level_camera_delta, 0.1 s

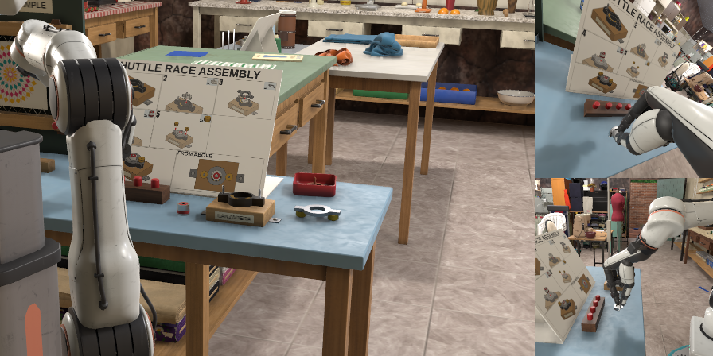R -321 452 1538, 0 100 -2, 77 2 63, 0, tips 21 55 177, 23 76 179, 9 61 94, -14 58 83, -30 58 75. Base. Camera 1334, 1 29 96, 100 -3 0

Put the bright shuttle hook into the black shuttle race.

R545476496496498502500t502516495i503484494m500501497r499501498l500500498 B500500500
